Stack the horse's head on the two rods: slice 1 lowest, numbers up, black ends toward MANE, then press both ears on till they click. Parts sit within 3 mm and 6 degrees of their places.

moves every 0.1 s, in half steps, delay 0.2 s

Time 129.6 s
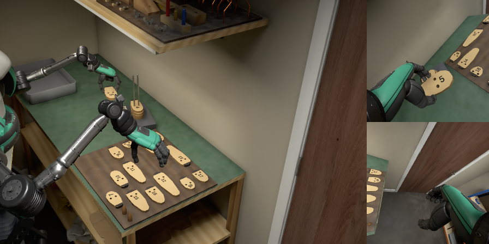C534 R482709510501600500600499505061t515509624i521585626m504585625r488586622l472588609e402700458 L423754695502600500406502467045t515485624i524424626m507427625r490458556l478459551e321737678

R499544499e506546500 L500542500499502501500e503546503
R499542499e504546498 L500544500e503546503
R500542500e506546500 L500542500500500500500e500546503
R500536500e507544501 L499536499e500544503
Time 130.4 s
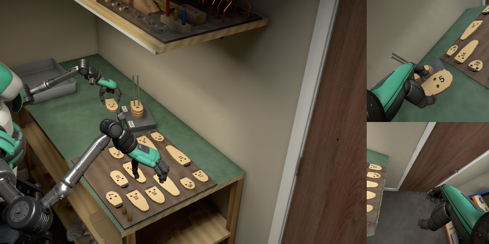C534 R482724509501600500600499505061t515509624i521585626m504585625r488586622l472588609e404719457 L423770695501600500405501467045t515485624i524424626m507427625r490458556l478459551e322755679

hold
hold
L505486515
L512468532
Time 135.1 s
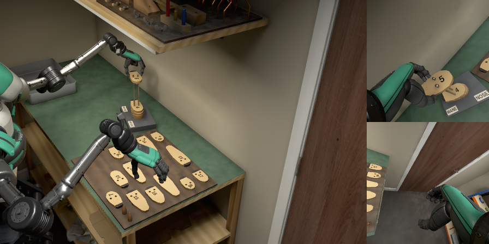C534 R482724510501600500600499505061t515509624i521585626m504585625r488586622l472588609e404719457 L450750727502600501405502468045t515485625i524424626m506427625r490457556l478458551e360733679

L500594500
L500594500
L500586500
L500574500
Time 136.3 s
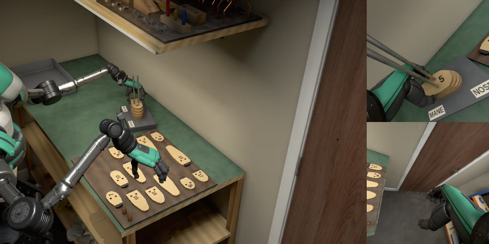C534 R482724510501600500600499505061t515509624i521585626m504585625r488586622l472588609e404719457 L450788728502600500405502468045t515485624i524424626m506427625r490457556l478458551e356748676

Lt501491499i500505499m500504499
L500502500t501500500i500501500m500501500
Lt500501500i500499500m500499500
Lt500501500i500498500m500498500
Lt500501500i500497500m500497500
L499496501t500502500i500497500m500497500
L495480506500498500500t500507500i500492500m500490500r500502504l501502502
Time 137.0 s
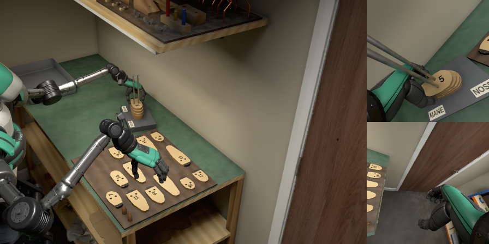C534 R482724510501600500600499505061t515509624i521585626m504585625r488586622l472588609e404719457 L450788728502600500405502468049t515488625i524422626m506425626r490457556l478458551e356748676

L486462512t500509500i500490500m500487500l500501502
L461456513500496500500t500506500m500490500r500502507l500501504
L434462508500494500500t500502500i500497500l500501503
L412476491500492500500r500501504l501502504
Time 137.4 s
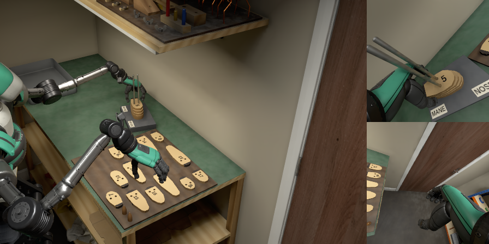C534 R482724510501600500600499505061t515509624i521585626m504585625r488586622l472588609e404719457 L449784729502600500405502468064t515493625i524414626m506416626r490459559l478459552e355747677

L406488467500492500500l501502503
L423498436499492501500r500500502l501501503
L444506412499492501500
L466514397499492501500r500500502
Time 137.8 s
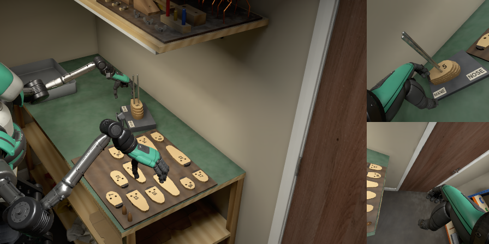C534 R482724510501600500600499505061t515509624i521585626m504585625r488586622l472588609e404719457 L433779727502600501407502463070t515496625i524411626m506411626r490460564l479461557e336750682

L480518393499492501500l500499501
L493520391497492500500
L500520392497492500500l500500501
L506520392499492501500
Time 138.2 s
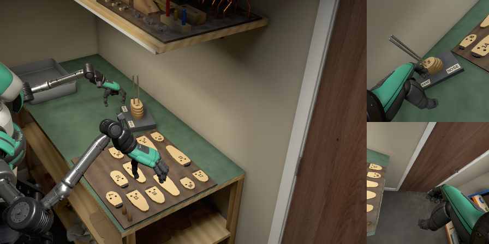C534 R482724509501600500600499505061t515509624i521585626m504585625r488586622l472588609e404719457 L425781707502600502410502457070t515496625i524411626m506411626r490460566l479461559e321753681

L510520393499492501500
L511520395500492500500
L513520396500492500500
L514522394499492499500
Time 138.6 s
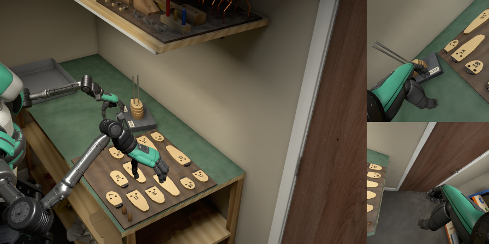C534 R482724510501600500600499505061t515509624i521585626m504585625r488586622l472588609e404719457 L426785685501600501413502452070t515496625i524411626m506411626r490460566l479461560e321759677

L514522394499492499500
L513526399499492501500
L514528407499494501500
L510528429500496500500
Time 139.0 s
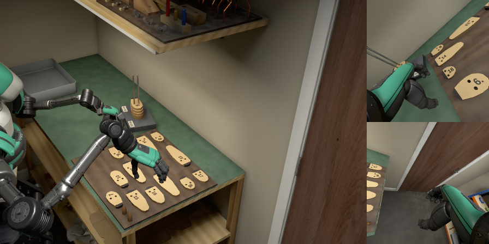C534 R482724510501600500600499505061t515509624i521585626m504585625r488586622l472588609e404719457 L429790663502600501416502446070t515496625i524411626m506411626r490460566l479461560e328767670

L507526450500496500500
L504522471
L501518487
L498512496
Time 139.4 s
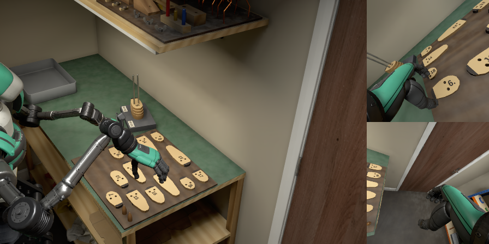C534 R482724509501600500600499505061t515509624i521585626m504585625r488586622l472588609e404719457 L431795647501600501418502443070t515496625i524411626m506411626r490460566l479461560e334773663

hold
hold
hold
hold
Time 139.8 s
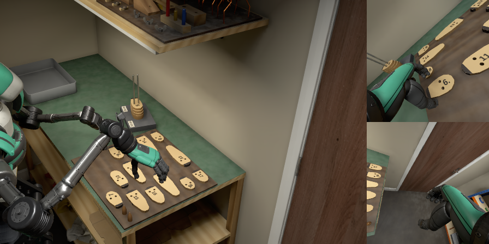C534 R482724510501600500600499505061t515509624i521585626m504585625r488586622l472588609e404719457 L432798645501600501418502443070t515496625i524411626m506411626r490460566l479461560e334774662

L500510497t500496500i500503500m500505500
L498520493
L498526493t500496500i500503500m500505500
L498526496t500496500i500504500m500505500
L500524497m500505500e495500503
L500520500t500496500i500504500m500505500
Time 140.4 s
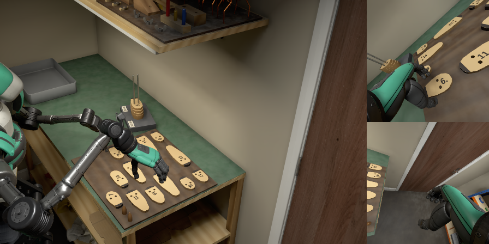C534 R482724510501600500600499505061t515509624i521585626m504585625r488586622l472588609e404719457 L431801644501600501418502443062t515492625i524414626m506416626r490460566l479461560e333775661

L501512501t500496500i500505500m500506500
L500506500t500496500m500506500
Lt500496500i500505500m500506500
Lt500496500i500505500m500506500
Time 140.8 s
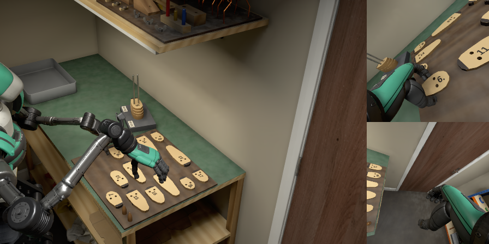C534 R482724510501600500600499505061t515509624i521585626m504585625r488586622l472588609e404720457 L431805644501600501418502443053t515488625i524419626m506422626r490460566l479461560e333775661

R500500500 Lt500495500i500506500m500506500
Lt501500500i500506500m500500499
Lt501495499i500502499m500502498r500500499
L499498501t501488499i499504499m500505498r500500497l500499498
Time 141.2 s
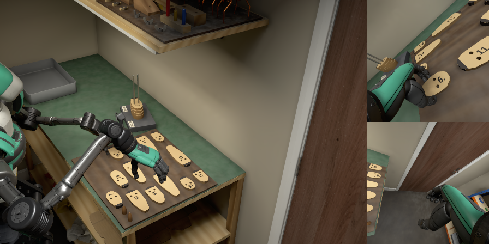C534 R482724509501600500600499505061t515509624i521585626m504585625r488586622l472588609e404720457 L431805644501600501418501443046t514487625i524425626m506429626r490460566l479461560e333775661

L497480500t501481497i499507498m500508498l501500497
L500460500t501481497i499508498m500508498r500500497l501500497
L501450499t501481497i499510498m500510497r500500497l501500497
L500452500r500500497
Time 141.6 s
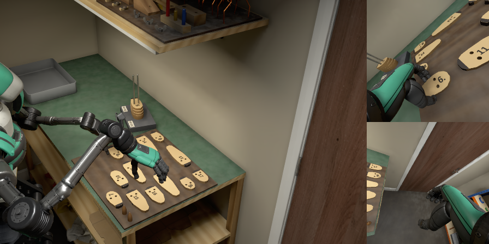C534 R482724509501600500600499505061t515509624i521585626m504585625r488586622l472588609e404720457 L431804644501600501418501443044t515486624i524425625m506429625r490460564l479461558e333775661

L500470500r500500497l500500498
L500488500m500509498r500500497l500500498
hold
Lr499499498l500499498
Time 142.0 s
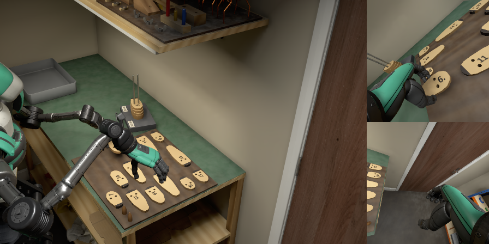C534 R482724509501600500600499505061t515509624i521585626m504585625r488586622l472588609e404720457 L431795644501600501418502443043t515485624i524426625m506430625r491460561l479461555e335773662

L499496501
L499482513
L500468527500504500500m499510497r500499499l500499499
L501452552500506500500
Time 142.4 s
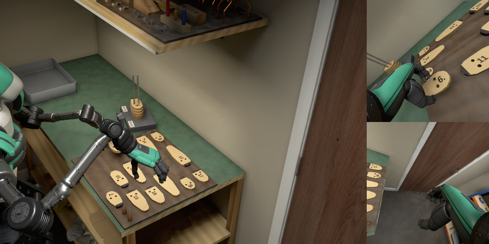C534 R482724509501600500600499505061t515509624i521585626m504585625r488586622l472588609e404720457 L431795644501600501418502443043t515485624i524426625m507429625r490460558l479460553e336773662

L501442571500508500500
L502438582500508500500r500499499l500499499
L502438588500508500500
L502436588500508500500
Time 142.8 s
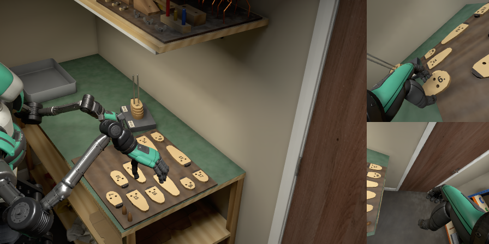C534 R482724509501600500600499505061t515509624i521585626m504585625r488586622l472588609e404720457 L431786654501600501416502446043t515485624i524426625m506430625r490459557l478459552e335769667

L502436588500508500500r500498499
L502438588500508500500
L502438588501508499500
L502438588501508499500
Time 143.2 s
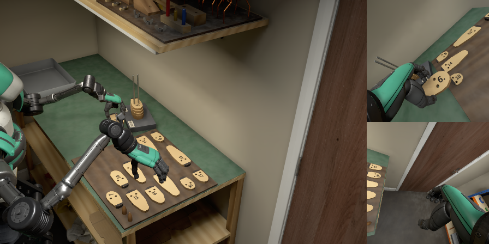C534 R482724509501600500600499505061t515509624i521585626m504585625r488586622l472588609e404720457 L432773672501600501413501451043t515485624i524426625m506430625r490458556l478458551e334762674

L502438588500508500500
L500438589500508500500
L502438588500508500500
L502438588501508499500
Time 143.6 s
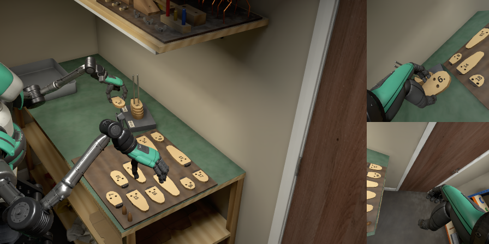C534 R482724509501600500600499505061t515509624i521585626m504585625r488586622l472588609e404720457 L432760691502600501410502456043t515485624i524426625m506430625r490457556l478458551e336754679

L500440586501508499500
L500442584501508499500
L501448579500508500500
L501460565500506500500
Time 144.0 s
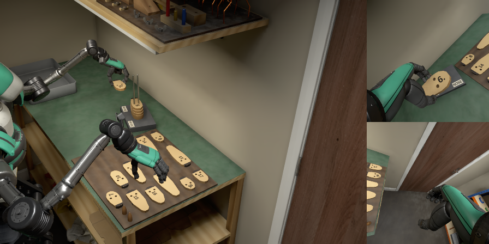C534 R482724509501600500600499505061t515509624i521585626m504585625r488586622l472588609e404720457 L432748709502600500407502462043t515485624i524426625m506430625r490457556l478458551e340746683

L501474550503504500500
L502488531503502500500
L501498517
L500502508
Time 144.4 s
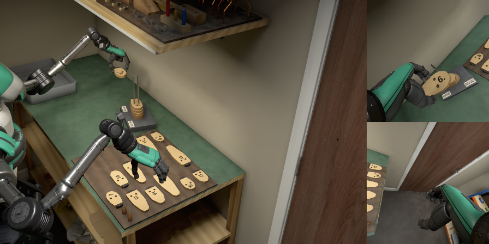C534 R482724510501600500600499505061t515509624i521585626m504585625r488586622l472588609e404720457 L432739723502600500406502467043t515485624i524426625m506430625r490457556l478458551e346737684

hold
hold
hold
hold
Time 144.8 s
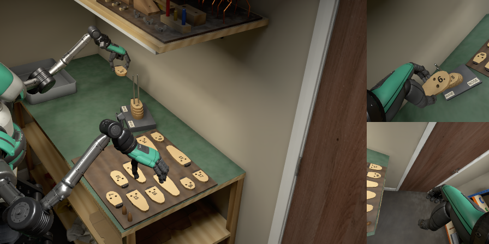C534 R482724509501600500600499505061t515509624i521585626m504585625r488586622l472588609e404720457 L432739726502600501406502467043t515485624i524426625m506430625r490457556l478458551e347736684

L518500500500502500500
L540502504500504500500
L557504505500506500500
L564504507500506500500
L563504505500506500500
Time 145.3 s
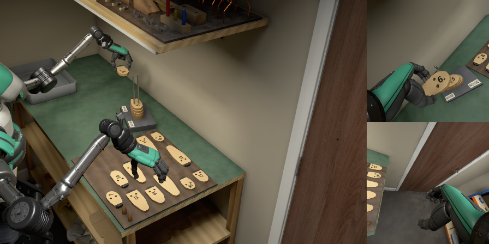C534 R482724509501600500600499505061t515509624i521585626m504585625r488586622l472588609e404720457 L436739726502600500405502468043t515485624i524426625m506430625r490457556l478458551e351735683

L553504504
L531508504501502499500
L513512501
L501516501t500482497i499509499m500510496
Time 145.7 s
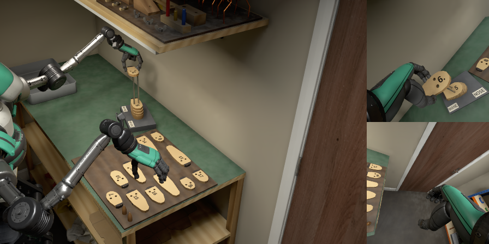C534 R482724509501600500600499505061t515509624i521585626m504585625r488586622l472588609e404720457 L448740728501600500404501472043t515485624i524426625m506430625r490457556l478458551e363728679

L500518500
hold
hold
hold
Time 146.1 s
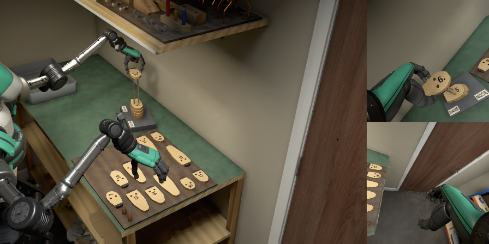C534 R482724509501600500600499505061t515509624i521585626m504585625r488586622l472588609e404720457 L450744728502600500404502472043t514486624i524426625m506430625r490457556l478458551e363729679

hold
hold
L500512500t502481497i499509498m500509498
L500536500
L500564500
